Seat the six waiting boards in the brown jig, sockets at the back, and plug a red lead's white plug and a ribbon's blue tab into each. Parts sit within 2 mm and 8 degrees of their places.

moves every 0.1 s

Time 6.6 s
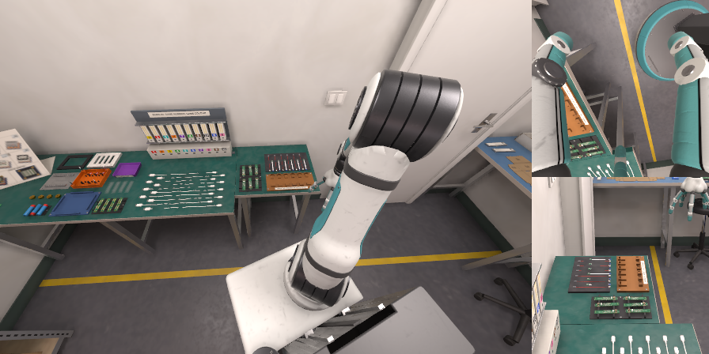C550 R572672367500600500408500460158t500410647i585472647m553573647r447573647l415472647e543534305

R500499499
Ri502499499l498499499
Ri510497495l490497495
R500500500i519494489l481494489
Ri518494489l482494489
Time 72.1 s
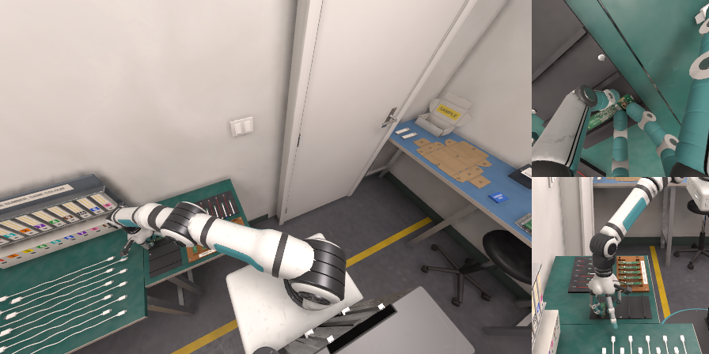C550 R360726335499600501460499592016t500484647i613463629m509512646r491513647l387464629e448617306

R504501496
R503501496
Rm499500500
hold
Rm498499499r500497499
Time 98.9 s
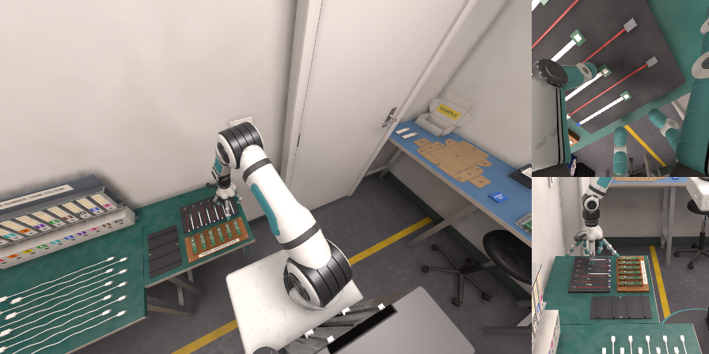C550 R449725391500600500591500540079t500446647i613463629m526536646r474536645l387463629e485579342

Rt500510500m494491488r506491489
Rt500511497m494492490r506492491
Rt500511492m494492494r506492494
Rt500511489m494491497r506492497
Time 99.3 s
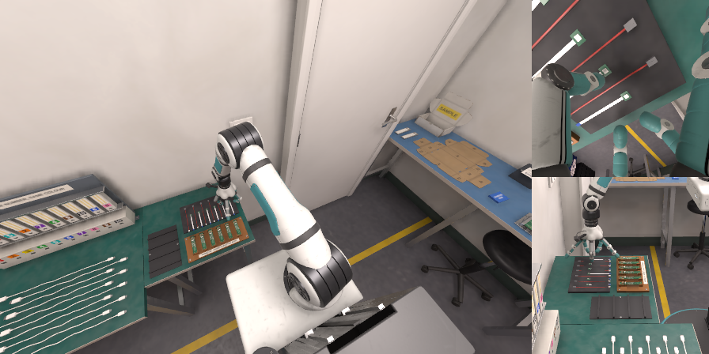C550 R449725391500600500591500540052t500460643i613463629m518525634r482525634l387463629e485579342

Rt500510489m494492499r506492499
Rt500510494m494491500r504494500
Rt500508497m497496500r503496500
Rt500507499m497496500r503496500
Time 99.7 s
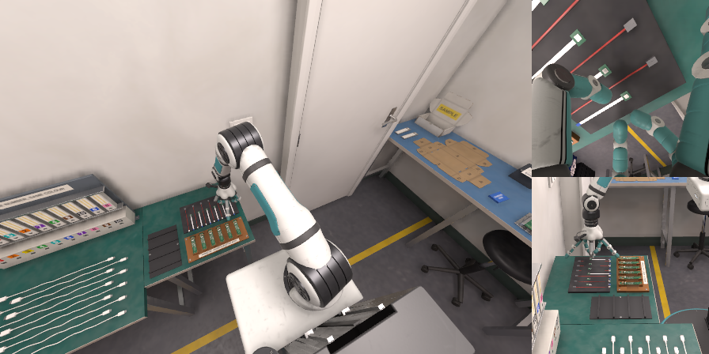C550 R449725391500600500591500540029t500472633i613463629m511516633r488517633l387463629e485579342

Rt500505500
Rt500505500
Rt500506500
Rt500505500
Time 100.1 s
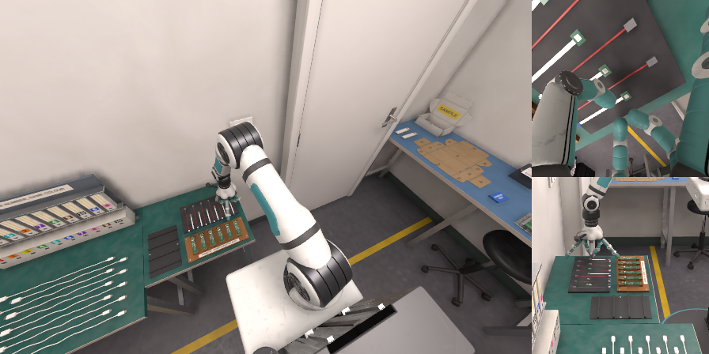C550 R449725391500600500591500540021t500478633i613463629m510514633r490514633l387463629e485579342

Rt500501499i499500501m499499499r501498499l501500501
Rt500501500i501500500m500500499r500499500l500501500
Rt500501500r500501500l500501500
Rm501501500r500501500l500500499
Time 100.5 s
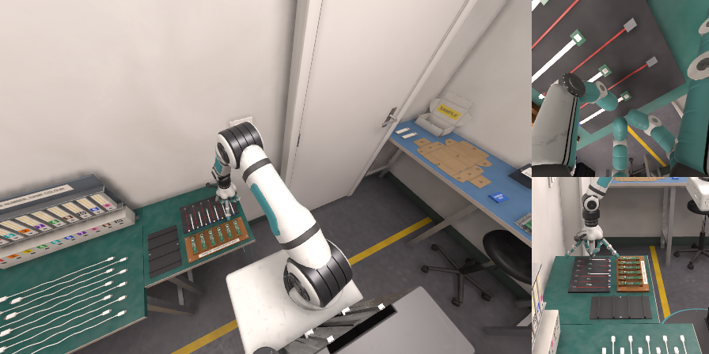C550 R449725391500600500591500540018t500482633i613463629m510513632r490513632l388464630e485579342

Rt500501500
hold
Rl500499500
Rl499500500
R501501501500501500500l500500501
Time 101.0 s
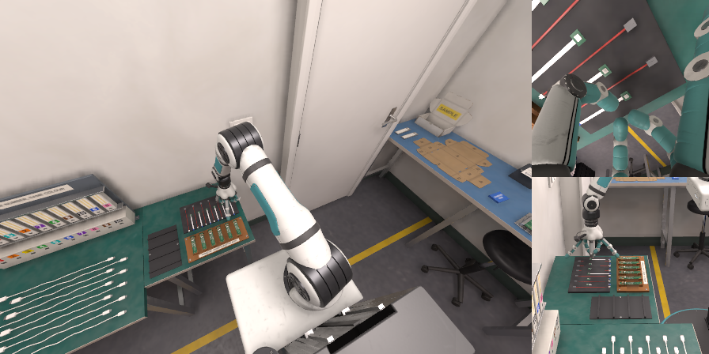C550 R449725391500600500591500540018t500483632i612464630m510514632r490514632l387463629e485579342

R500505503500502500500
R499508505500502500500l501500501
R499509505500502500500
R500507503
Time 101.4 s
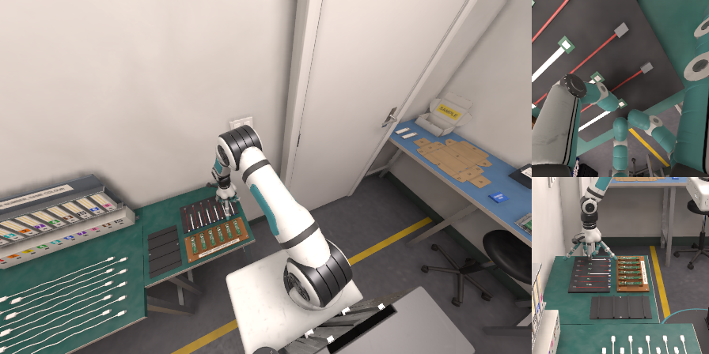C550 R448727393500600500592500538018t500483632i612464630m510514632r490514632l387463629e484583344

R501505501
R501502500
R501502500
R501502499
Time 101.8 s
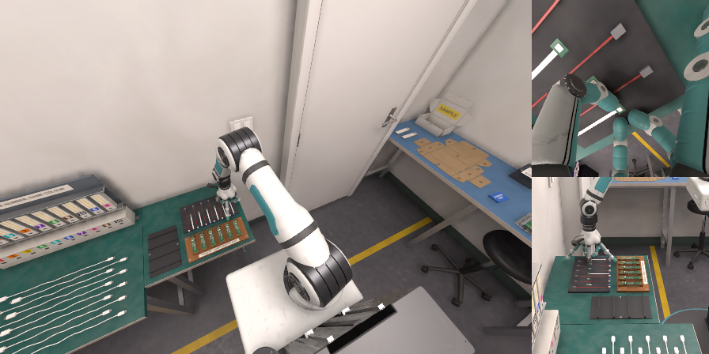C550 R448730394500600500593500537018t500483632i612464630m510514632r490514632l387463629e483585344

hold
hold
Rt500502500m499499500r501498500
Rt500505500m497496500r502496500
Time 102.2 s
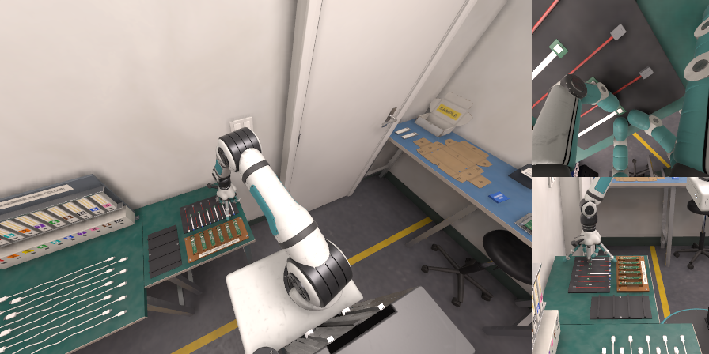C550 R448730394500600500593500537016t500484632i612464630m510514632r491513632l387463629e483585344

hold
Rt500505500m497496500r503496500
Rt500505500m497496500r503496500
Rt500501499i501500499m499499499r501499499
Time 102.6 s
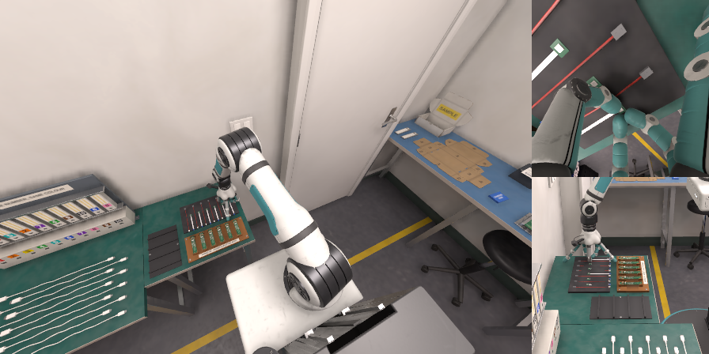C550 R448730394500600500593500537009t500488634i612464630m508511634r492510634l387463629e483585344

Rt500504497i499500501m498497497r502497497l502501502
Rt500505497i496501504m497496497r503496497l505502505
Rt500505497i494502505l507502506
Ri494502505l507502506
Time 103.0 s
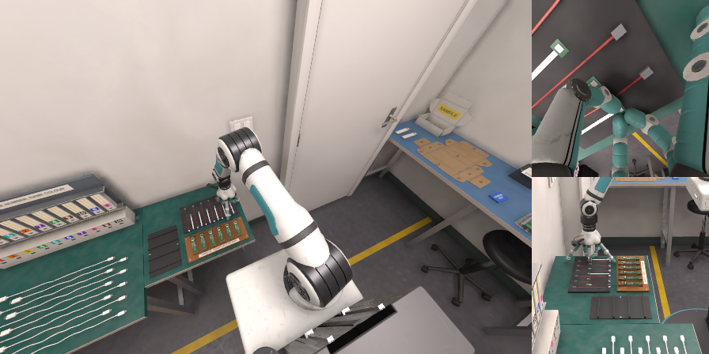C550 R448730394500600500593500537009t500488633i607465635m508511633r492510633l393465634e483585344

Ri495502504l505502504
Ri495502504l504502503
hold
R501500500i497501502l503501502
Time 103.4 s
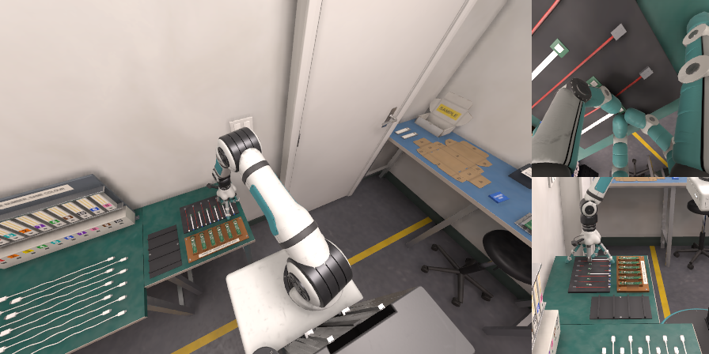C550 R448730394500600500593500537009t500488633i602467639m508511633r492510633l398467638e483585344

R501496500l504501503
R501489500
R501477500i498501501
R501466499i497501501l500500499
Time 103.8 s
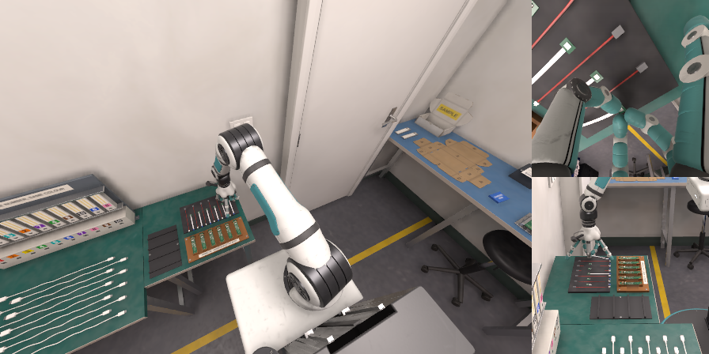C550 R448725394500600500593500537009t500488633i600468640m508511634r492510634l401468641e485581343

R502462498500498500500
R503463496500491500500i496501502l500500499
R504471491500475500500i496501502l504501502
R506481485500460500500l505502503
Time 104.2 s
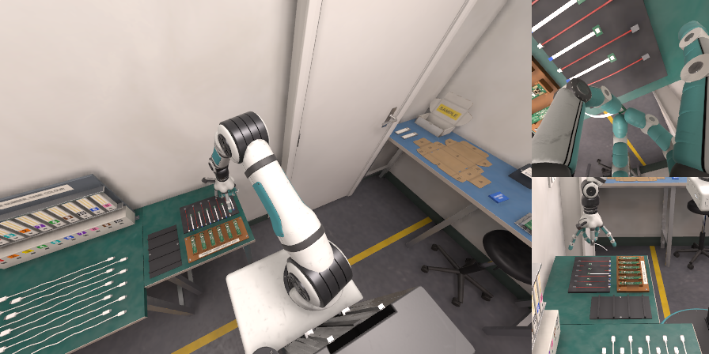C550 R449709391500600501579500561009t500488633i594469642m508511634r492510634l403469641e488570338

R507489482499453500500
R507493481499452499500
R507496481500451500500
R508497482500451500500
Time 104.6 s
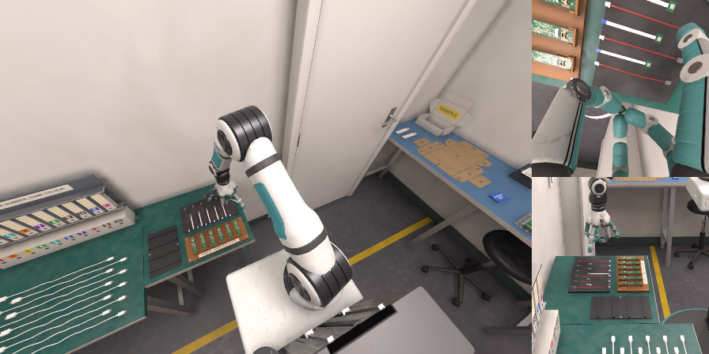C550 R452707383500600500516500599009t500488633i593470643m508511634r492510634l406470643e489563333

R508497482500451500500
R507497483500451500500
R507498483499452500500
R506500484499452500500
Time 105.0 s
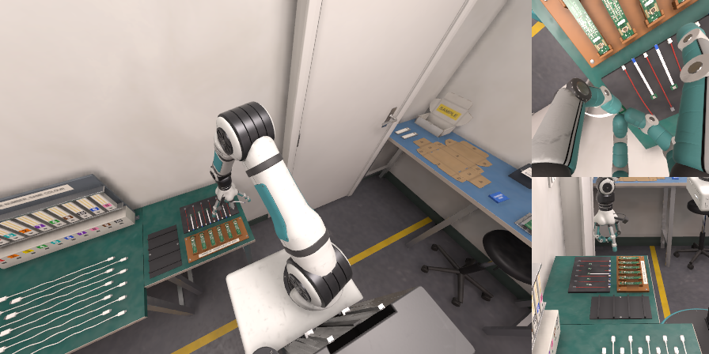C550 R454706375500600500445500583009t500488633i593470643m508511634r492510634l406470643e490560330

R506500485500451500500
R506501484500451500500
R506501485500451500500
R506502486500451500500
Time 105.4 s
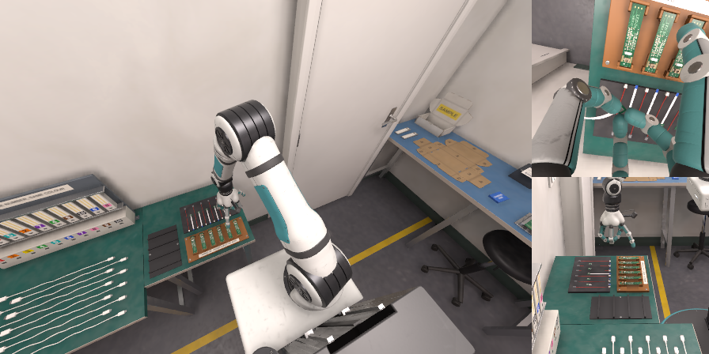C550 R457707369500600500403500523009t500488633i593470643m508511634r492510634l406470643e490557328

R506503485500451500500
R506507484500454500500
R506514485500466500500
R506519487500480500500
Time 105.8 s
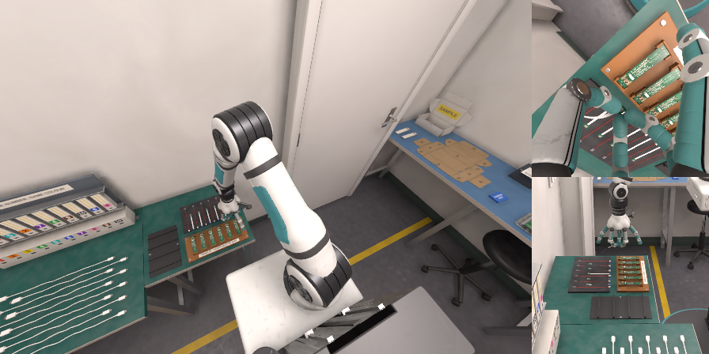C550 R459712362500600500407500464009t500488633i593470643m508511634r492510634l406470643e489558327

R504512492500491500500
R502503497
hold
hold
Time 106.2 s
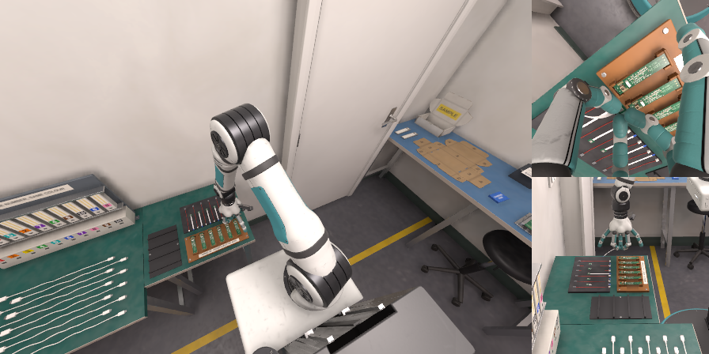C550 R459714361500600500409500460009t500488633i593470643m508511634r492510634l406470643e488559328

hold
hold
hold
hold
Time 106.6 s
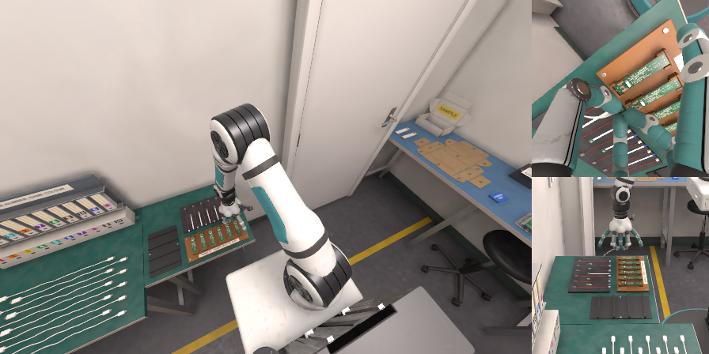C550 R459714361500600500408500460009t500488633i593470643m508511634r492510634l406470643e488559328

hold
hold
hold
R502507497
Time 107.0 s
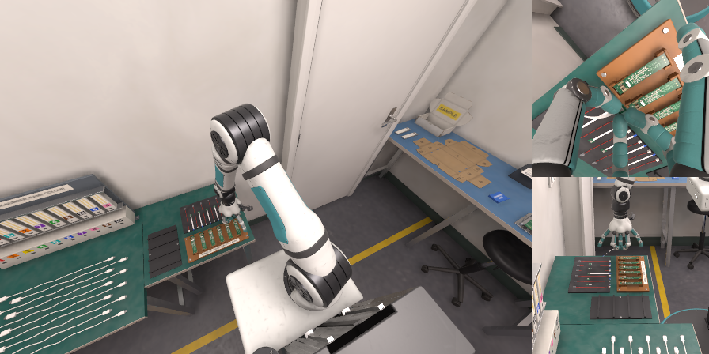C550 R459714361500600500408500460009t500488633i593470643m508511634r492510634l406470643e488559328

R504515494
R504517493
R504515493
R504513493
